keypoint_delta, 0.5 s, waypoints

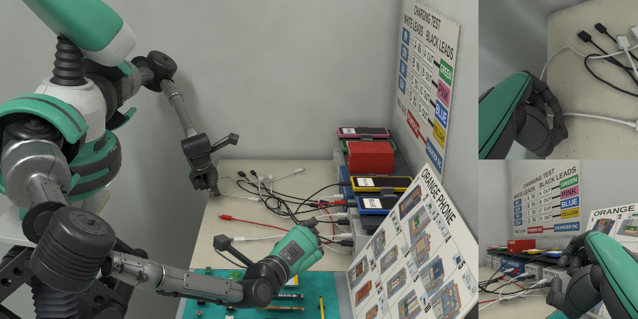R 112 591 1067, 21 41 89, 71 -69 15, 6, tips 17 31 106, 18 62 108, 6 43 74, -10 40 66, -21 39 60. L -77 712 1541, 28 96 -1, 24 -8 -97, 0, tips 18 -38 106, 19 -51 108, 7 -45 63, -10 -43 56, -22 -42 51. Base. Camera 714, -1 36 93, 100 2 0

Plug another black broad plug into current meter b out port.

R500500500497503499503497501i500500500m500500501r500499500l500500500 L487500502495502508490501507t500495497i501505497m500500500r500500500l501501501 B500500500
